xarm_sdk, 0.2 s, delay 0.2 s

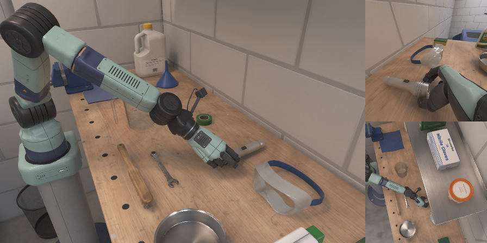R 500 502 28, -7 61 -79, 99 12 0, 45, tips 15 17 124, 24 76 125, 6 77 125, -10 40 66, -21 39 59. Camera 1003 112 518, -78 38 -51, 45 89 -2
arm.set_servo_cartesian([499.9, 502.0, 27.8, -180.0, -38.0, 96.7])
arm.set_gripper_position(395)
arm.move_thumb(14.9, 16.9, 124.3)
arm.move_index(23.5, 76.4, 125.5)
arm.move_middle(5.9, 76.6, 124.9)
arm.move_ring(-9.6, 40.3, 65.9)
arm.move_little(-21.3, 39.2, 59.2)

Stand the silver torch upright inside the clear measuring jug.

arm.set_servo_cartesian([499.9, 502.0, 27.9, -180.0, -38.0, 96.7])
arm.set_gripper_position(224)
arm.move_thumb(15.4, 21.8, 123.9)
arm.move_index(23.5, 70.7, 125.5)
arm.move_middle(5.9, 70.9, 124.9)
arm.move_ring(-9.7, 40.3, 66.0)
arm.move_little(-21.1, 39.2, 59.3)
